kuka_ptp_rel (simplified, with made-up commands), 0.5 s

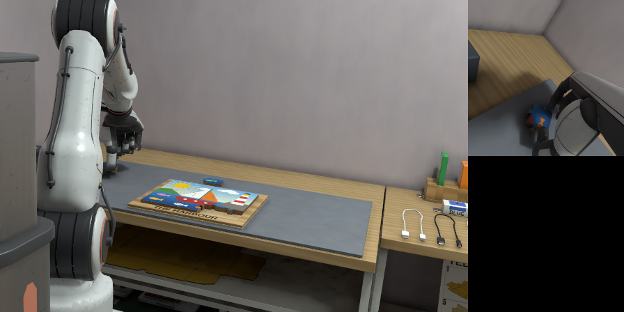R joints -21 18 97 -4 30 -13, 678 268 24, 2 1 -100, 92 40 2, 22, tips 24 36 155, 24 98 157, 9 61 99, -14 57 89, -30 57 79. Torso joints 310. Base. Camera -592 -445 434, 93 27 -24, 29 -95 8

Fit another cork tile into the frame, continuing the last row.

PTP_REL {A1 -0.14, A2 -9.11, A3 8.53, A4 -23.95, A5 3.61, A6 34.02}
GRIP(7.3)
SET_index({index_x 0.0, index_y -1.1, index_z -0.2})
SET_middle({middle_x 0.0, middle_y 0.5, middle_z -5.6})
SET_ring({ring_x -0.3, ring_y 1.3, ring_z -5.5})
SET_little({little_x -0.7, little_y 1.6, little_z -4.3})
